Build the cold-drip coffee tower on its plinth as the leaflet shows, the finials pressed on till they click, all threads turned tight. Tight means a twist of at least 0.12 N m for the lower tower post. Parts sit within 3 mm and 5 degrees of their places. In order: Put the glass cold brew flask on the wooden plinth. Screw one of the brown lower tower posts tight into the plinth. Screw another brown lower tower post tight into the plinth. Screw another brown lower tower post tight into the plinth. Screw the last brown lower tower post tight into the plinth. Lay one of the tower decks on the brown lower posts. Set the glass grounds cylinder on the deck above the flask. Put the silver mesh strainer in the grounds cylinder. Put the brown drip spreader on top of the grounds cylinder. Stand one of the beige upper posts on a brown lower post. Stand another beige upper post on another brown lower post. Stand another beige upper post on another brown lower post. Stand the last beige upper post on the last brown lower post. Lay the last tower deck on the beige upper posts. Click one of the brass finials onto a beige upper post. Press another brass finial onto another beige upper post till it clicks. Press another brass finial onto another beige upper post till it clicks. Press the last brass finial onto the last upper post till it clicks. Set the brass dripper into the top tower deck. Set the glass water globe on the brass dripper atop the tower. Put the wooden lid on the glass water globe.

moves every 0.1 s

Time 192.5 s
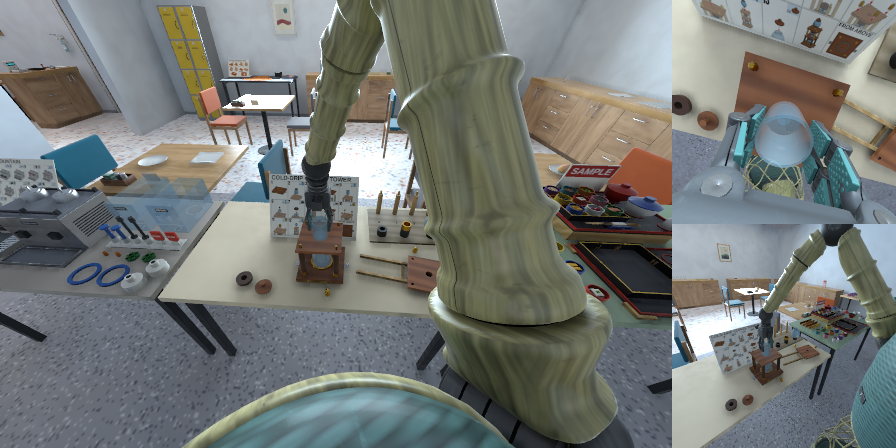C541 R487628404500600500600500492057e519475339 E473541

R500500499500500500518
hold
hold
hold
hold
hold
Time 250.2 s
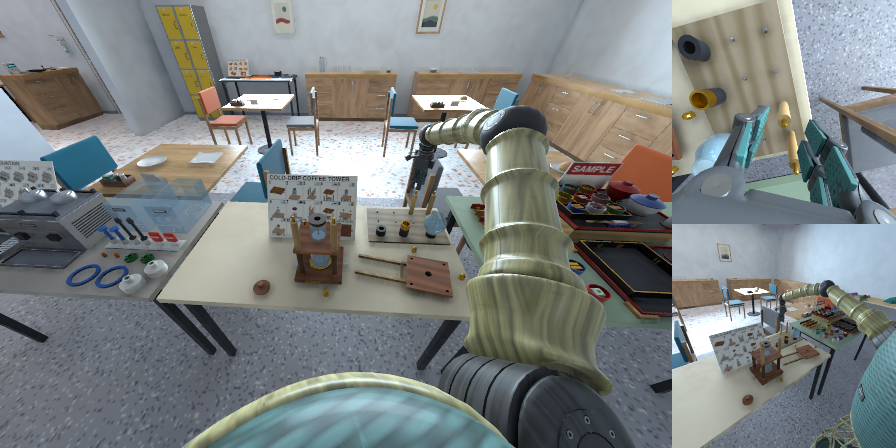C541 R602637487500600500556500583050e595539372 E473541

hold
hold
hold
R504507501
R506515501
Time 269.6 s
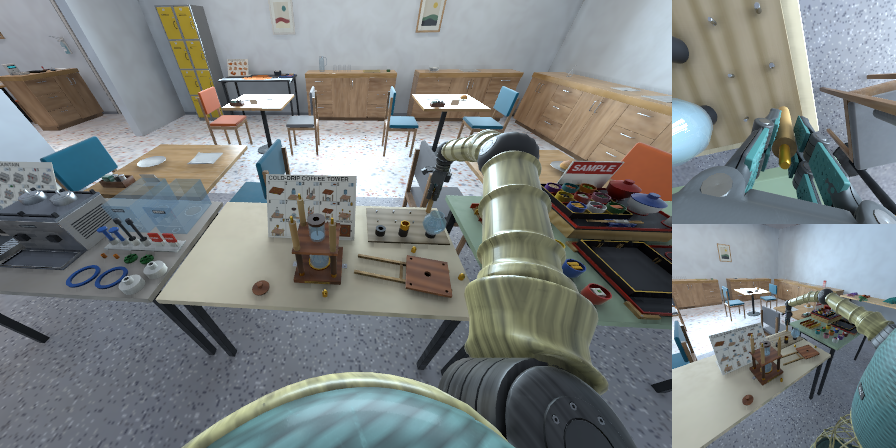C542 R623654484500600500556500583020e598552371 E473541

R498475498
R497483497
R497492497
hold
hold
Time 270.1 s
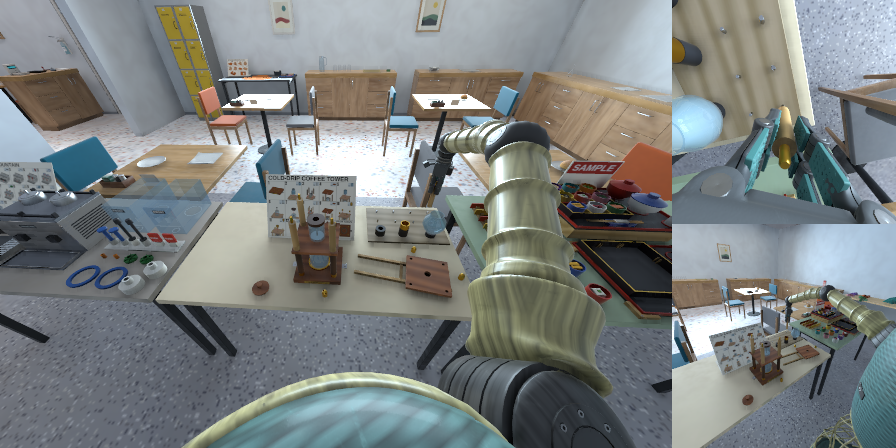C542 R623646484500600500556500583020e599547370 E473541

hold
R495492496
R489483493
R477477486e508487493
R466475481e510480489
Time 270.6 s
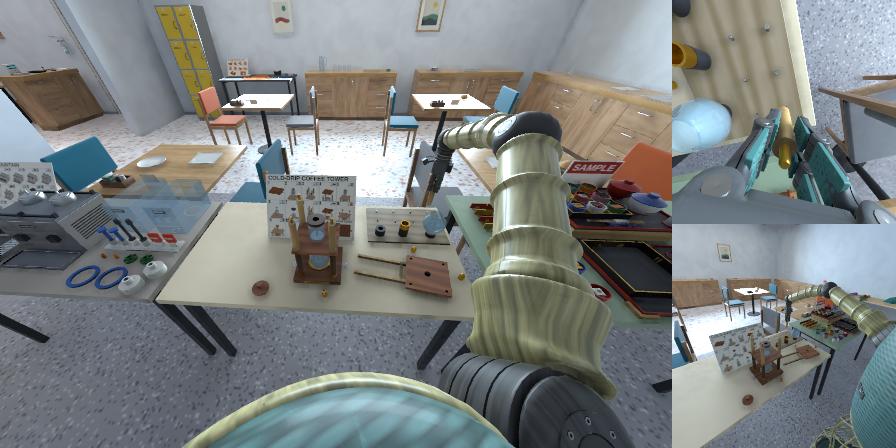C542 R618641481500600500556500583020e600539367 E473541

R456473476
R449473473
R445474471
R443476470
R443478470
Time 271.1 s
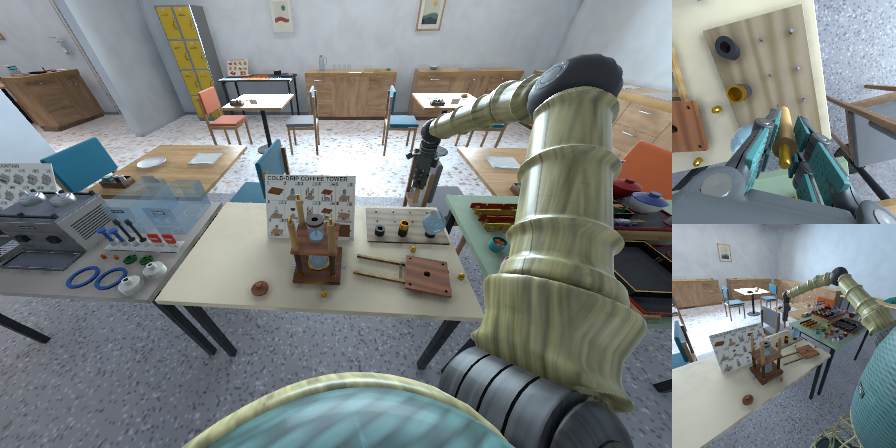C542 R595629469501600501556499583020e598515357 E473541

R443480471e495484493
R444481472
R446483472
R447485472
R449487473
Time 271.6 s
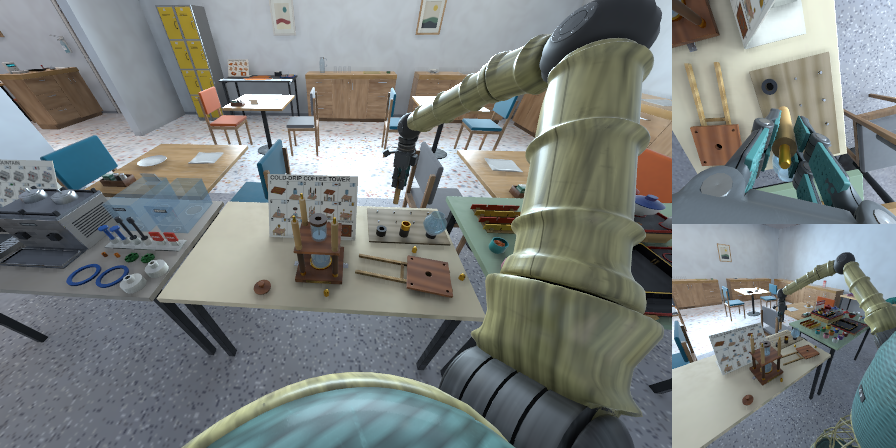C541 R567616454502600501556498583020e595499353 E473541

R451488475e487483493
R453490474499500502500e485482492
R451489473e480480491
R444484471e475479491
R441484469e473479492
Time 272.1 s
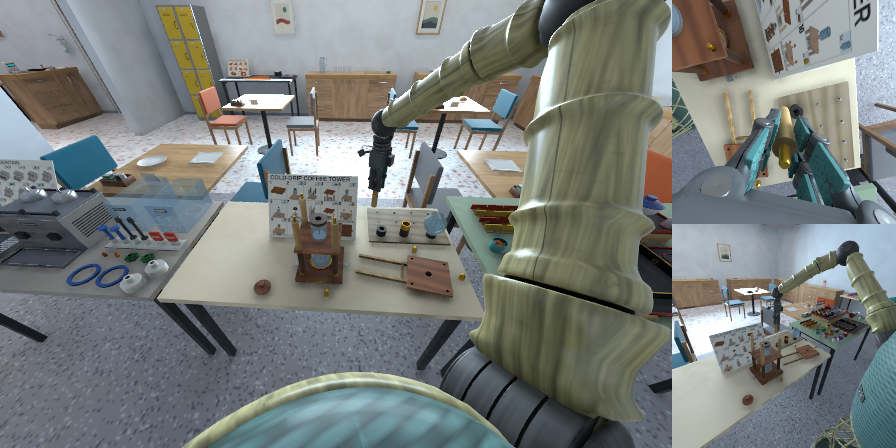C541 R543611442500600500556500583020e583487348 E473541

R442486468e472481492
R444489469e472484493
R447492472e471486493
R452497475e472489495
R456501477
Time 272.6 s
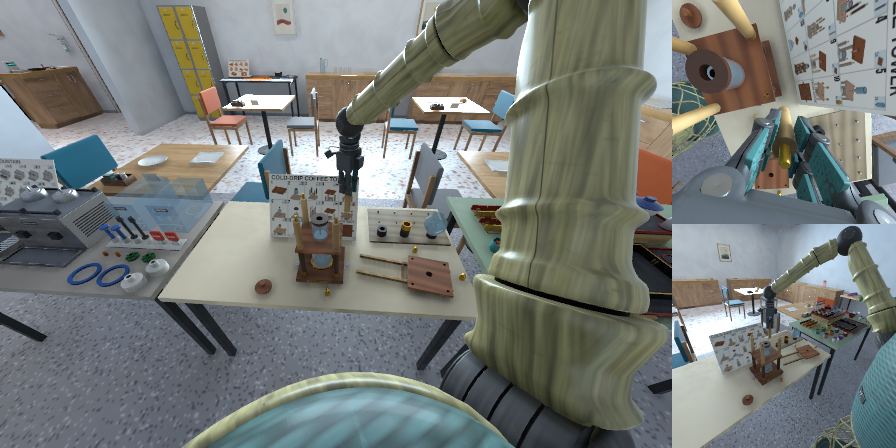C541 R511605426501600500556499583020e568478345 E473541

R466505482
R479509488
R492509495
hold
hold
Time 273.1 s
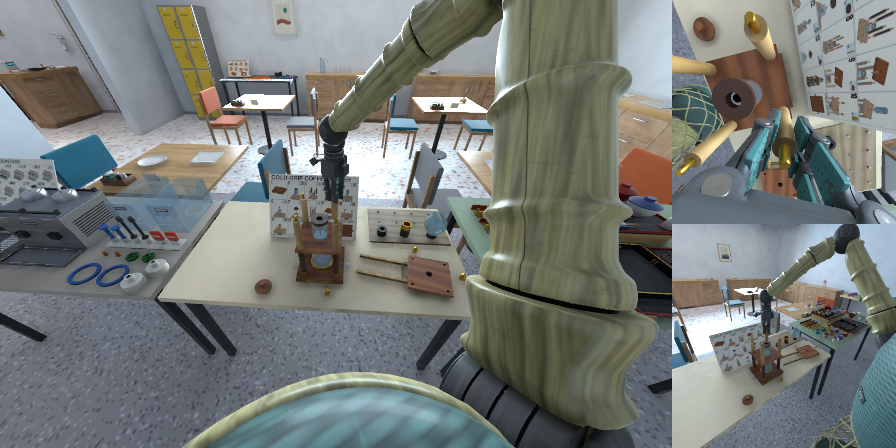C541 R501608420501600500556500583020e561478346 E473541

hold
hold
hold
hold
R501499501
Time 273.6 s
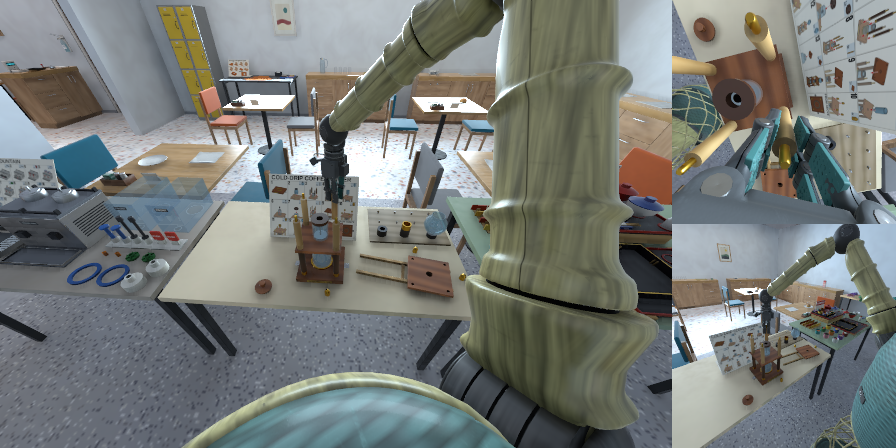C541 R501608420500600500556500583020e561478346 E473541

hold
hold
hold
R501501500
R502502499
R503502498
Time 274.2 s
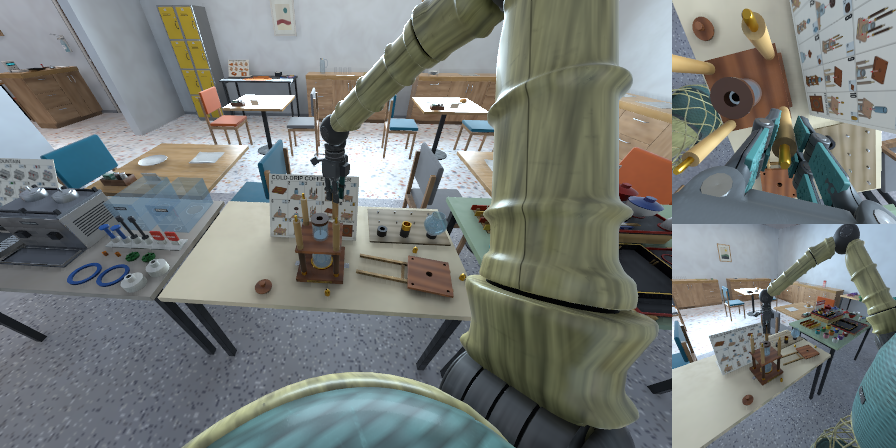C541 R502608421500600500556500583020e561478346 E473541

R504502498
R504503498
R503503498
R503504499
R503504499
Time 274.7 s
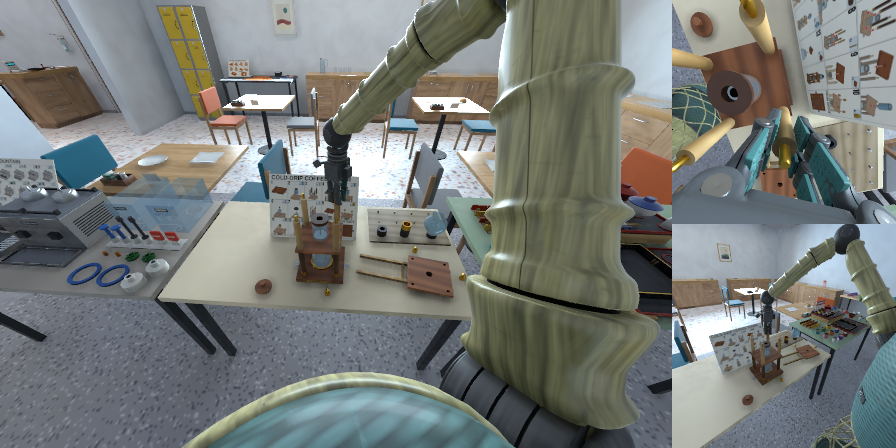C541 R504610420501600500556500583020e562478346 E473541

R502504499501500500500
R501504499
R501504499
R500505499
R500505499
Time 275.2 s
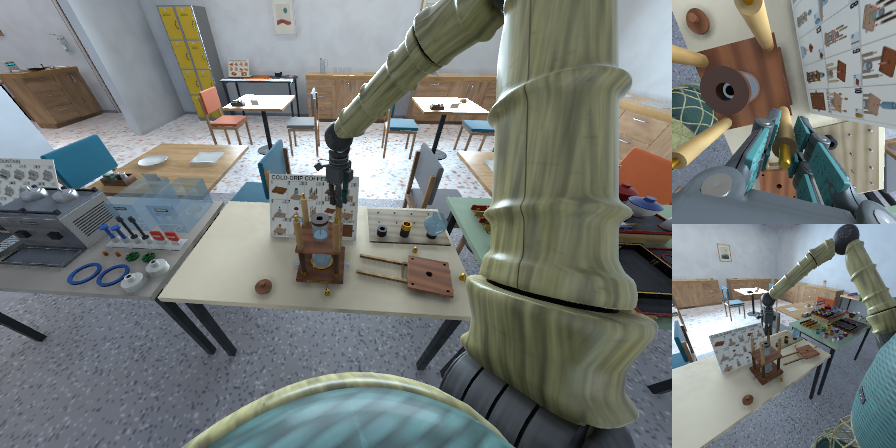C541 R505613420501600501556499583020e562478347 E473541

R500505500
R500505500
R499505499
R499505499
R500505500
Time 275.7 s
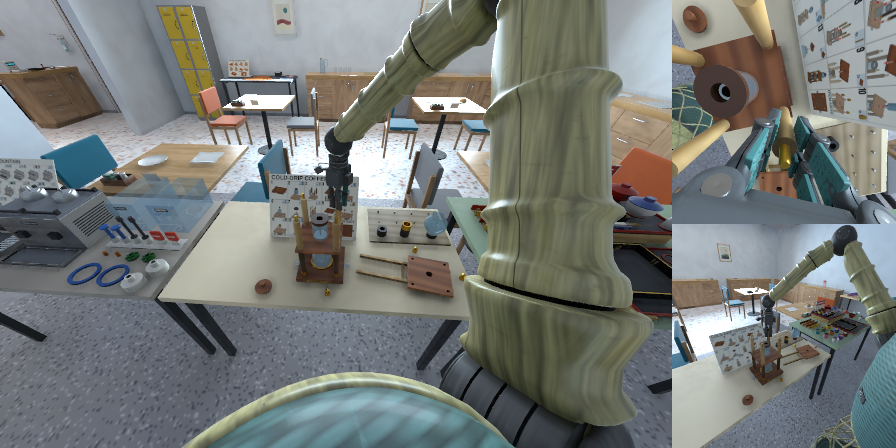C541 R505615420501600501556499583020e561480348 E473541

R500505500
R500504499
R500504499
R500504499
R500499500
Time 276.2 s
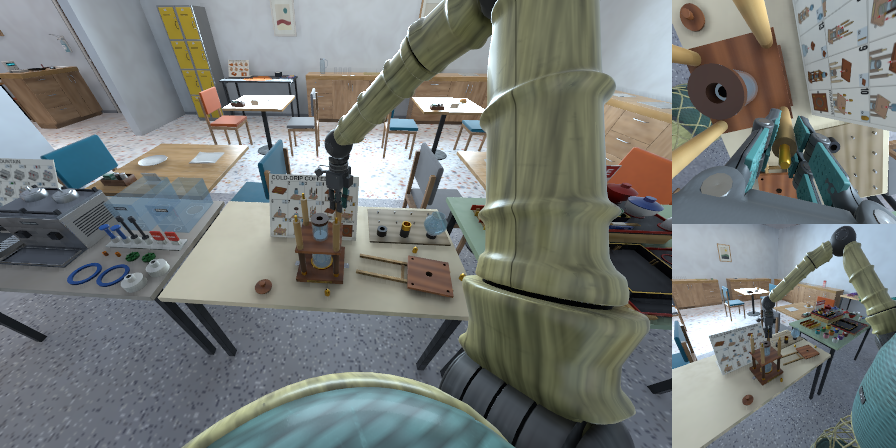C541 R505618420501600501556499583020e560480349 E473541

hold
hold
hold
R499499499
hold
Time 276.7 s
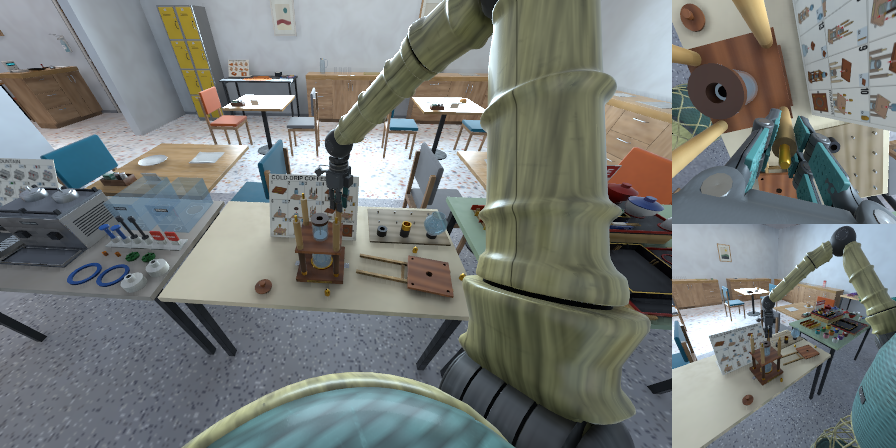C541 R505617420500600501556499583020e561480349 E473541

R500500500500500500518
R500500500
hold
hold
hold
hold
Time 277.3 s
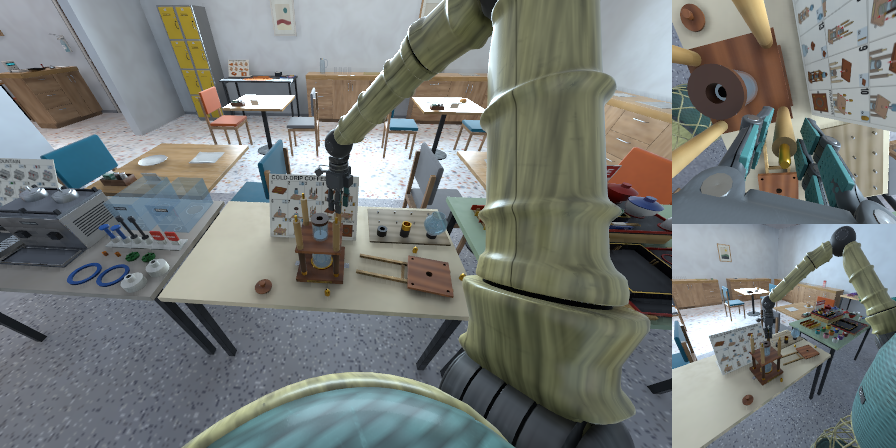C541 R505617420500600501556499583038e561480349 E473541

hold
R500489499
R500477499
R499461499
R500452500
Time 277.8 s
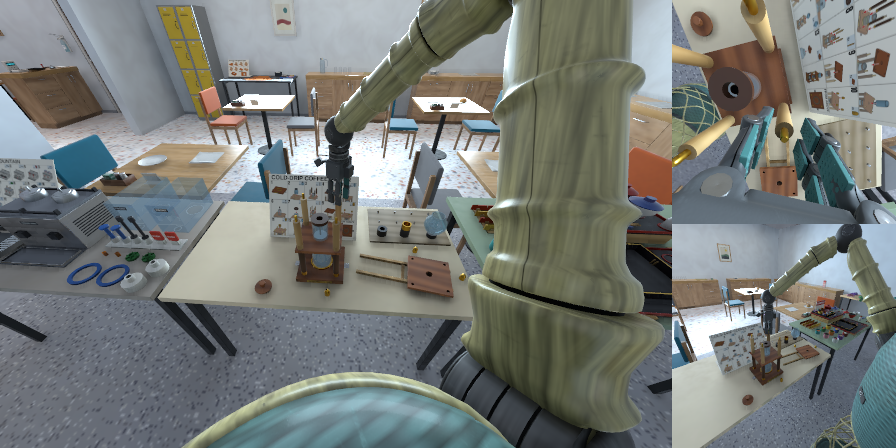C541 R505606420500600501556499583038e563477344 E473541

R505456499
R513467497499500499500
R526485494498499496500e518495489
R539500491496497494540e518499494
R549516489494496492540e514502499
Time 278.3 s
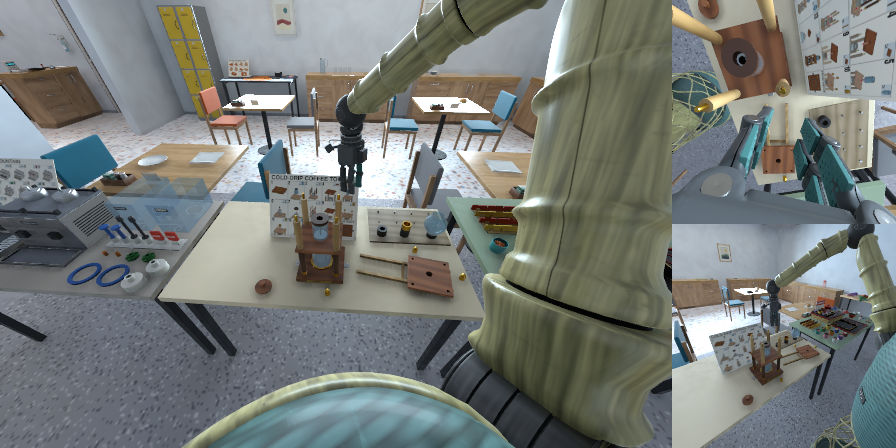C541 R518596416506600497554499584042e571471336 E473541

R554526487494495490540e509504503
R555533486493495489529e505507507
R555536487493495488500e501508510
R553539487494494488500e496510513
R552540487494494488500e493511515
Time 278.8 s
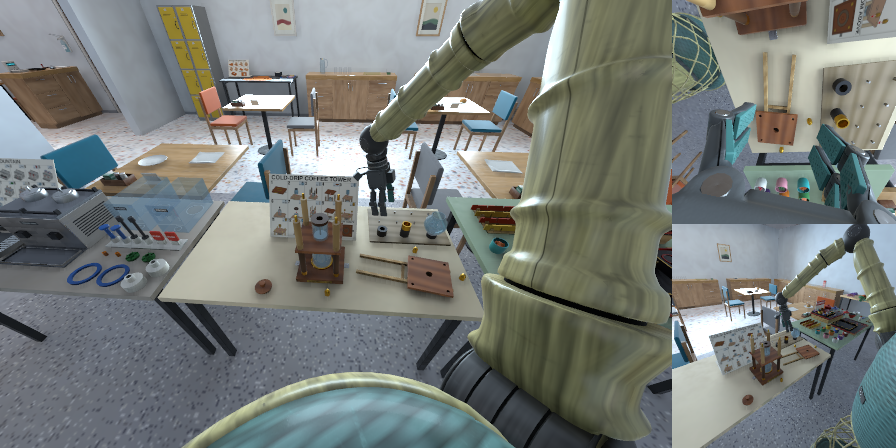C541 R547614409526596487545500589079e575475340 E473541

R551540487495495488500e490513517
R550541488495495488500e487515520
R550543487495494488500e484518523
R550543488495494488500e481520525
R549544489496495488500e478524527
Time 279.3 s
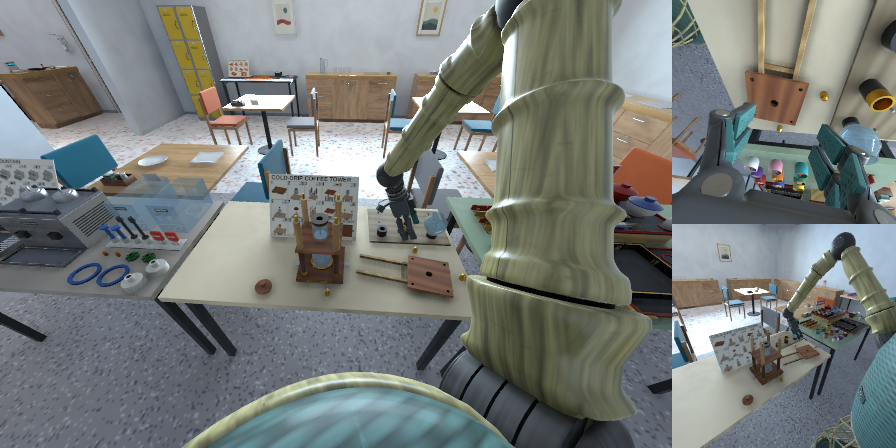C541 R574637403546587482536500593079e569484351 E473541

R547545488496495487500e476529529
R546546488496494487500e474534532
R544546489496494488500e472538533
R539545491497495489500e472542532
R531542492498495490500e474543528
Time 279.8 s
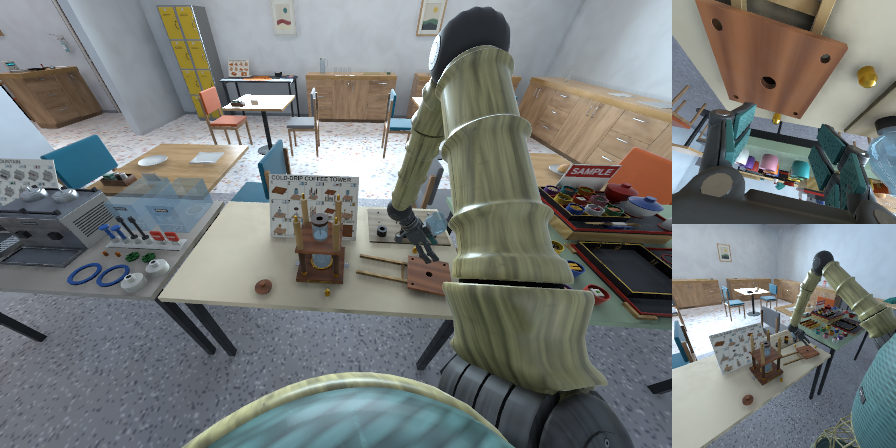C541 R597661398565573481528501596079e557503367 E473541

R519532495
R509522496500498498500
R504511498
R501504499
hold
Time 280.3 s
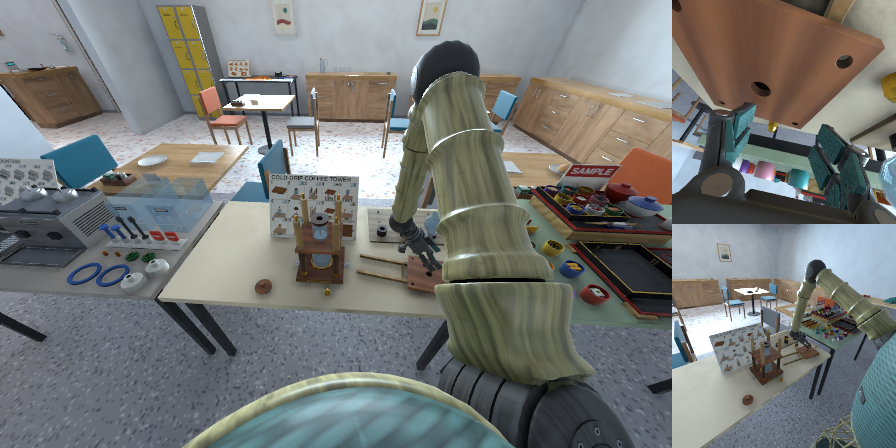C541 R601669397568571482525500597079e553513373 E473541

hold
hold
hold
R499499499
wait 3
R500505501
R500511502500501499500
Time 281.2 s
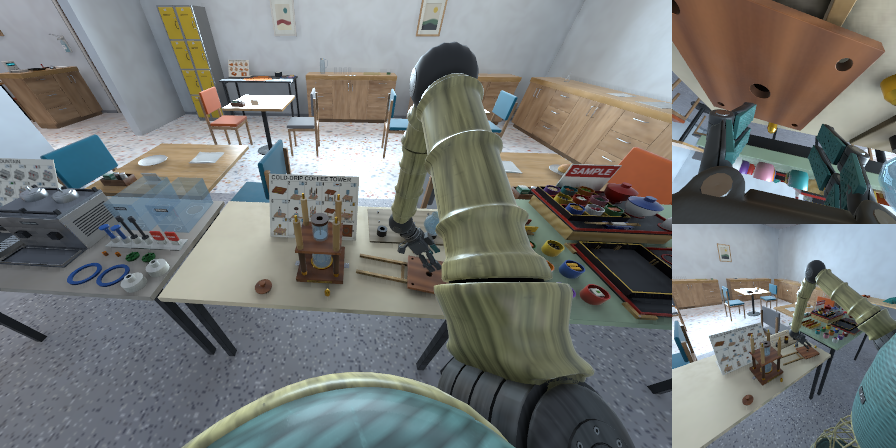C541 R601670397568571482525500597079e552514374 E473541

R500513503
R500512503
R500510500
R499508499
R499504500
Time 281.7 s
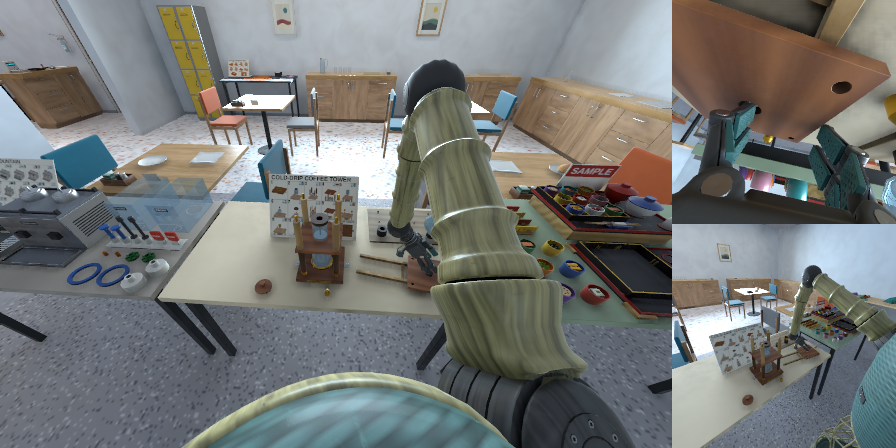C541 R601676397569570481526500597079e551520377 E473541

hold
hold
hold
R500499500500500500460
R500500500500500500460
R500500499500500500460
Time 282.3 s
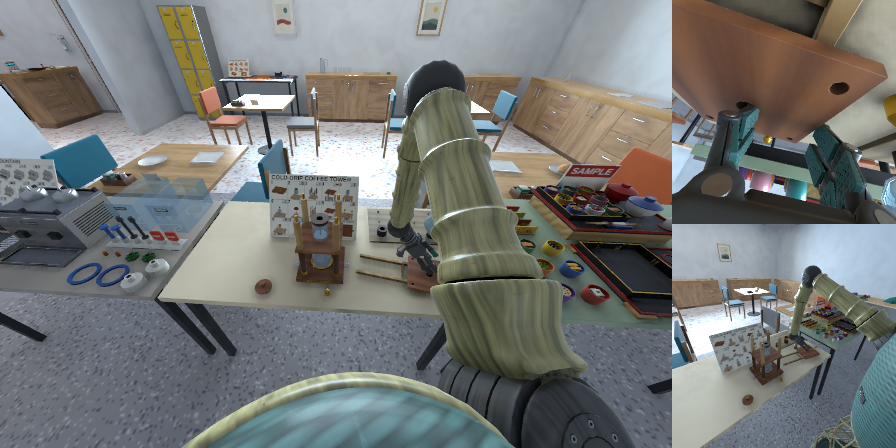C541 R601676398569570481526500597069e551520377 E473541

R500500499500500500490
R500496500500500500490
R500490500500500500490e505491496
R499482500e507484493
R499474499e506478489
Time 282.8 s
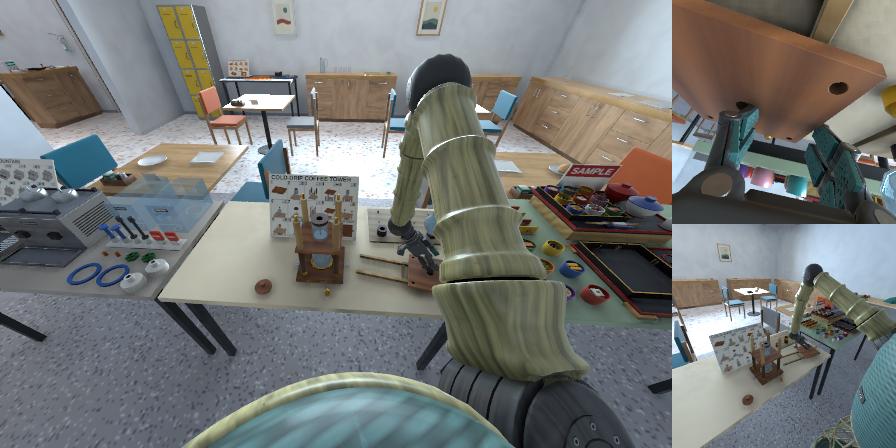C541 R601673398568571482526500597069e552517375 E473541

R499473499e505477488
R499479499
R500488500
R500495500
hold
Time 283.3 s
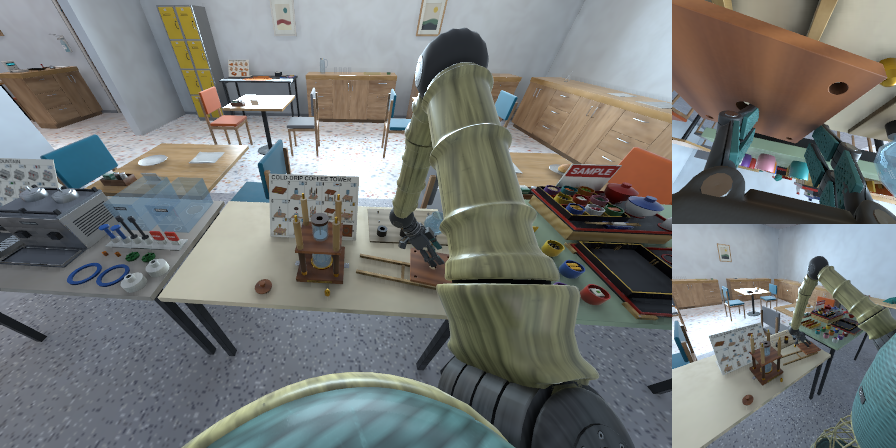C541 R601664398568571482526500597069e553509371 E473541

hold
R499489499
R498477500
R495461500e506469480
R490450499500499500500e506460473
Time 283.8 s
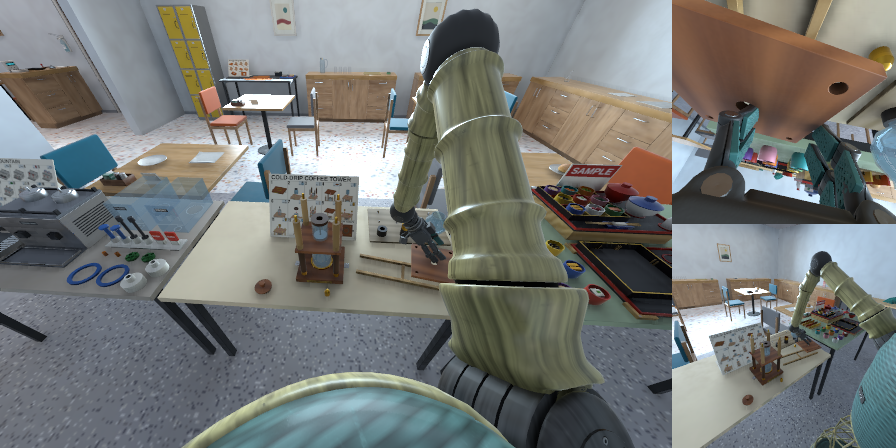C541 R600655397568571482526500597069e554501366 E473541

R483442499500498500500e502456468
R477441500499498500500e497457466
R470444500499498499500e493462466
R464448500e490467468
R459451500499498500500e487470470
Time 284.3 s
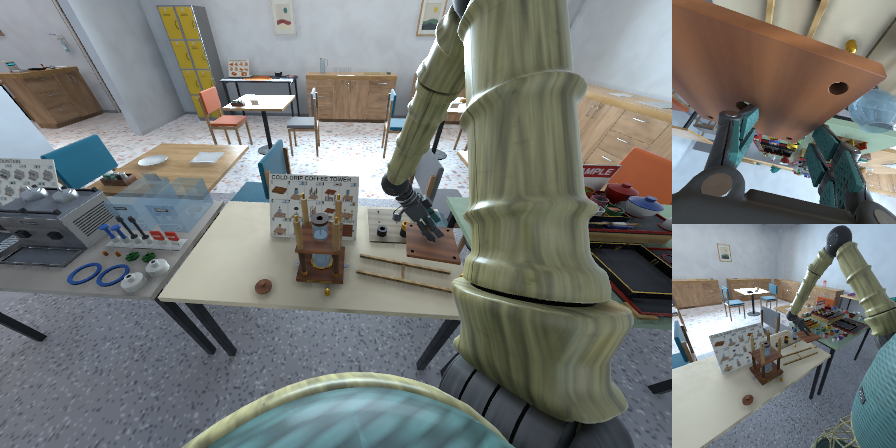C541 R587625398569571485522500598069e552479348 E473541

R454454501499498500500e485474472
R450459500500498500500e482479475
R447463500500498500500e480483478
R446467501e479487481
R444469501499498500500e478490484
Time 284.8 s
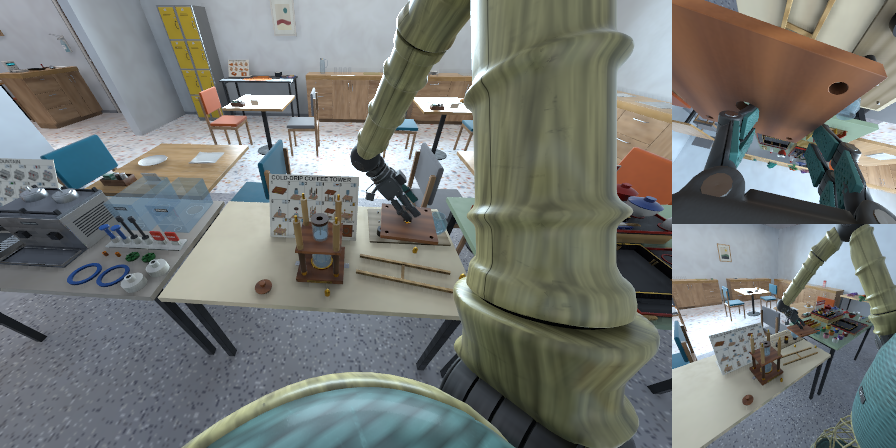C541 R561603398569571488518500598069e542468335 E473541

R442473500e476493487
R439475500500498500500e474495488
R439478500500498500500e473498490
R438479501500498500500e472500492
R438483501499498500500e471502495
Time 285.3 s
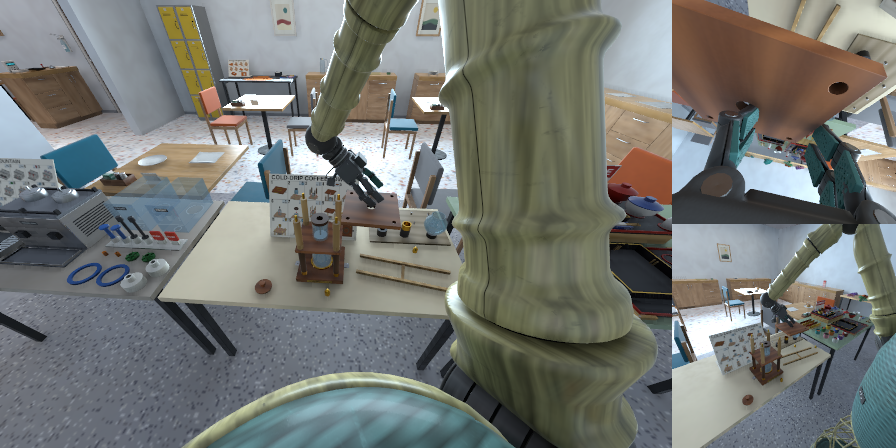C541 R529590398570570490514500599069e528465328 E473541

R436486501499498500500e469505497
R435490500500498500500e467507498
R436493500500498500500e467510500
R436499500500498501500
R438506500500498501500
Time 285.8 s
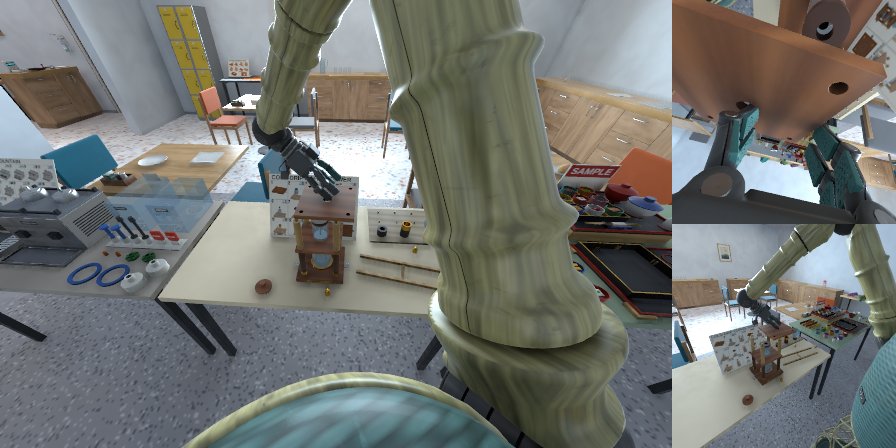C541 R499585399571570493511500599069e510469327 E473541

R448516500500498500500
R462524500499498500500
R479525500
R491521500
R497512500
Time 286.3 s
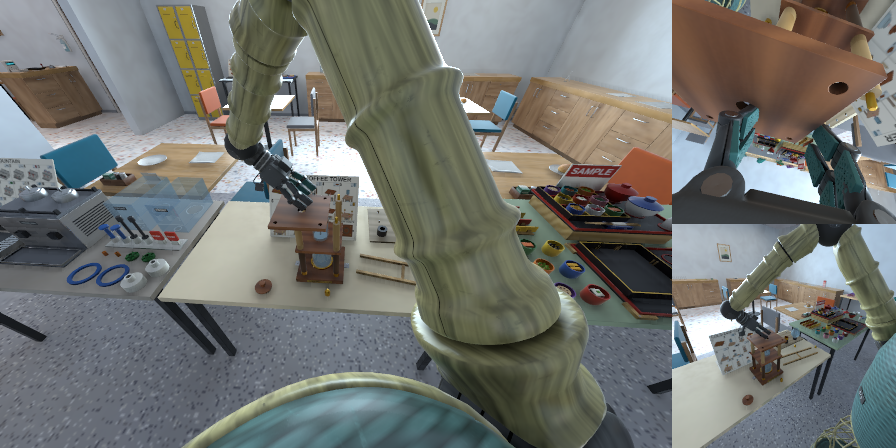C541 R479595399571570494508500600069e497478331 E473541

hold
hold
hold
hold
hold
R506501509
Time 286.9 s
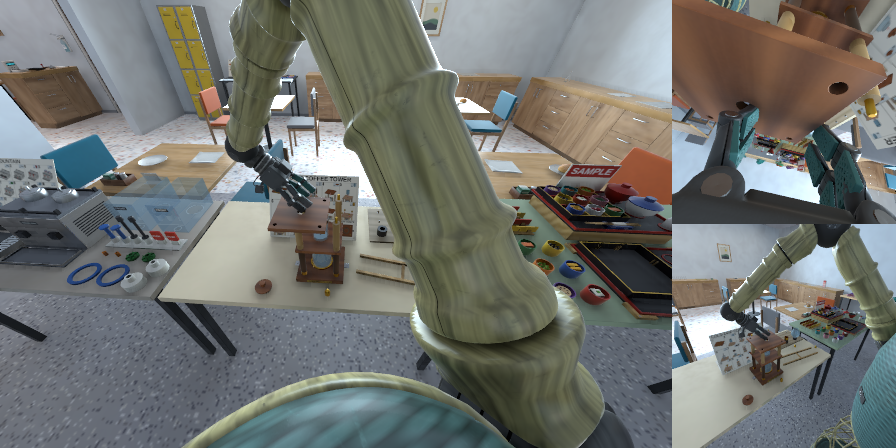C541 R478596399571571494508500600069e497479331 E473541

R513502519e509505513
R521503531e513509519
R525503536e514511521
R521502531
R515501521
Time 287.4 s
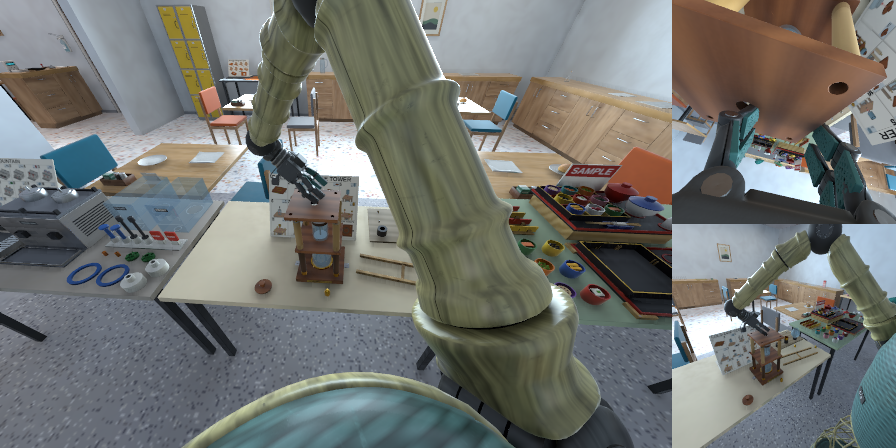C541 R488598414570571494508501600069e503483340 E473541

R507499510
hold
R499499500
hold
R500500500499500499500
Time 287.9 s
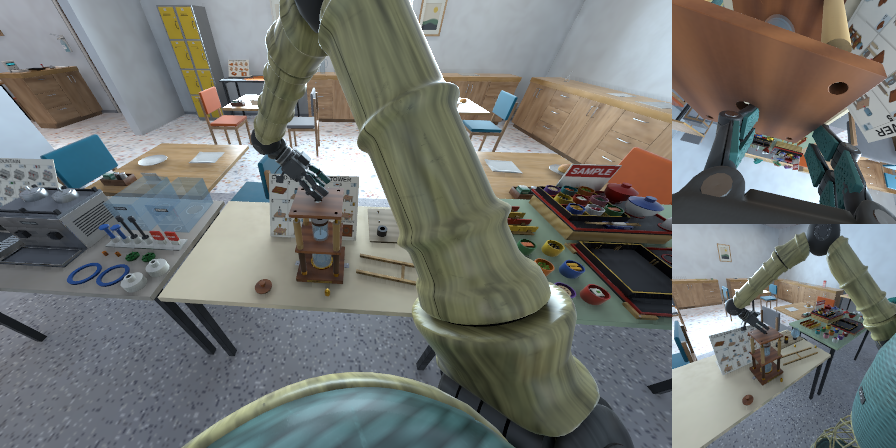C541 R490598417571571494508500600069e504484342 E473541

R500500499
R499501499
R499503499499500500500
R500504500
R500505500
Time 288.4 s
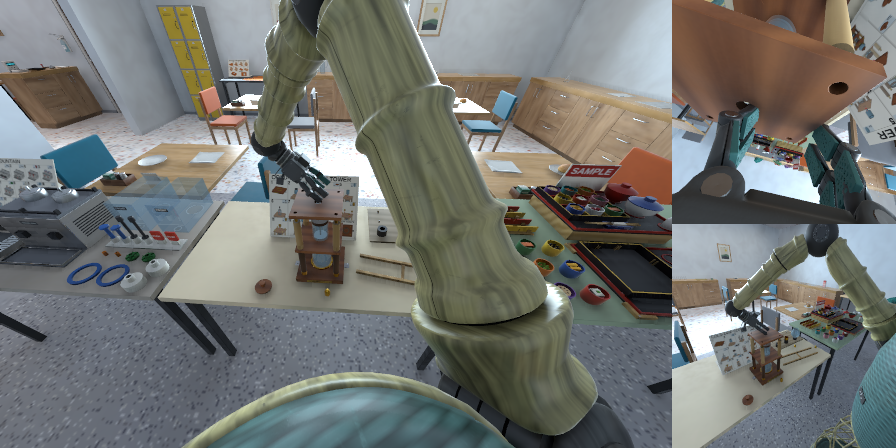C541 R490599416571570493508501600069e503485343 E473541

R500504500
R500504499
R500504499
R499504500
R499504500
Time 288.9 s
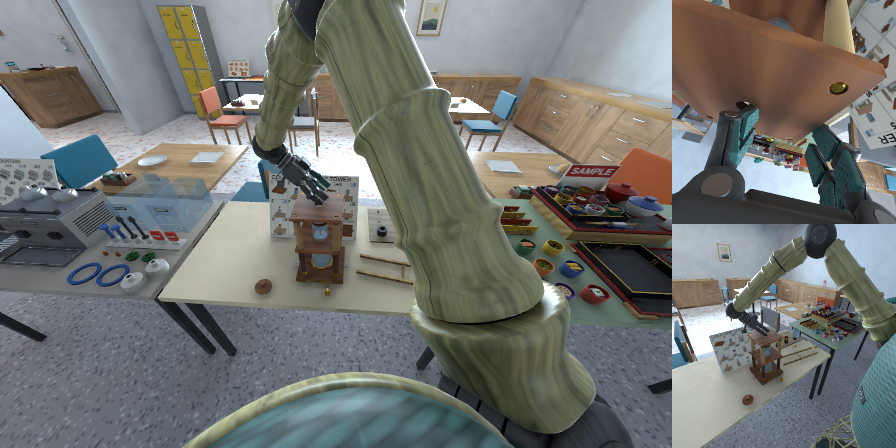C541 R490602417571570493508501600069e502486343 E473541

R500505499
R500505499
R500504500
R500504500
R500504499
